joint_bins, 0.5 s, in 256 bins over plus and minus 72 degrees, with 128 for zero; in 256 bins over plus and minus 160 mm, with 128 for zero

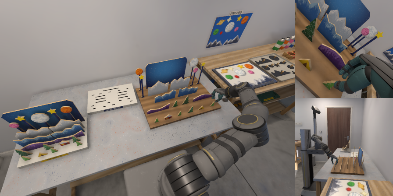R joints 85 76 54 53 -22 48 -60, 420 -465 90, 0 0 -100, 100 0 0, 17, tips 13 24 105, 17 54 106, 4 54 106. Torso joints 590. Base. Head -18 49. Camera 13 133 760, 62 -20 -75, -31 -95 0

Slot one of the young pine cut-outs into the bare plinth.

126 136 127 124 128 125 124 54 128 128 128 128 128 128 128 128 128 128 128 128 128 128 128
